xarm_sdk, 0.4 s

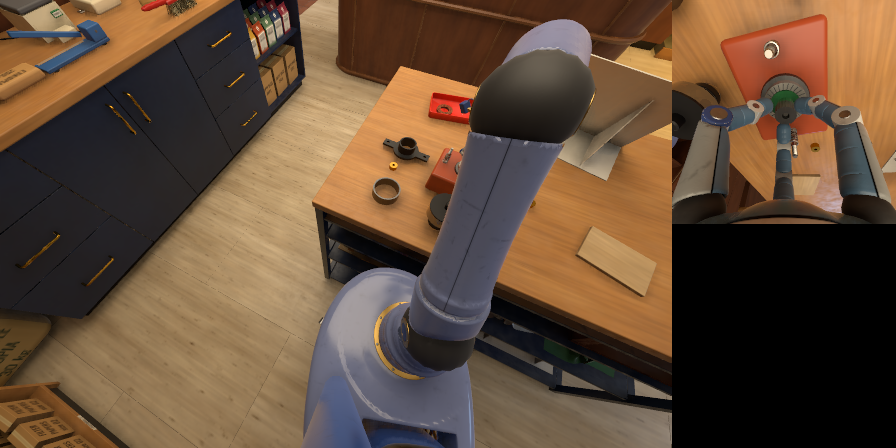R 518 -148 123, 0 0 -100, 42 -91 0, 28, tips 0 -23 146, 20 11 146, -19 10 146. Base. Head 8 62. Camera 4 160 627, 47 6 -88, 14 -99 0
arm.set_servo_cartesian([518.3, -148.0, 122.8, -179.9, -0.2, 25.0])
arm.set_gripper_position(169)
arm.move_thumb(0.0, -22.6, 146.0)
arm.move_index(19.5, 10.5, 146.3)
arm.move_middle(-18.8, 10.5, 146.0)
base.move(0.0, 0.0, 0.0)
head.move(7.9, 61.9)

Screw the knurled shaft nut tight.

arm.set_servo_cartesian([518.1, -148.3, 123.3, -180.0, -0.2, 77.6])
arm.set_gripper_position(179)
arm.move_thumb(0.0, -22.7, 146.0)
arm.move_index(19.6, 11.6, 146.1)
arm.move_middle(-19.8, 11.5, 146.0)
base.move(0.0, -0.1, 0.0)
head.move(7.8, 61.9)
